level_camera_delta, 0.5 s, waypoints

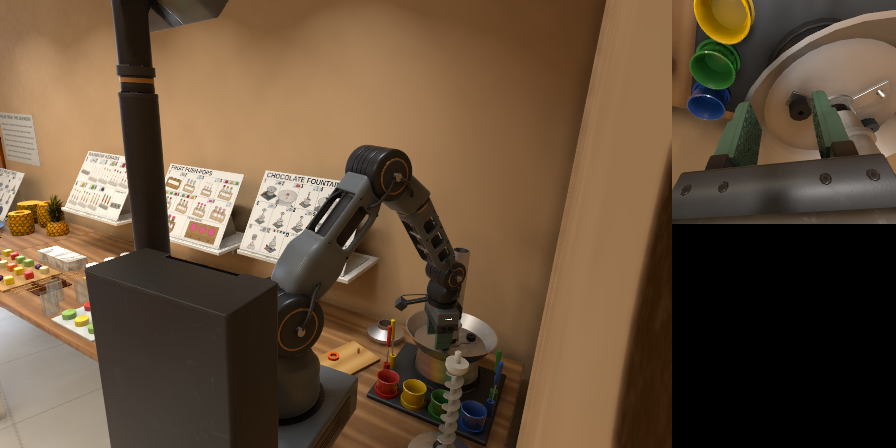R 281 555 909, 4 99 10, -11 -9 99, 50. Base. Camera 727, 1 28 96, 100 -4 0

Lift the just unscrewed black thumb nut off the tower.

R518497514503444471485 B500500500
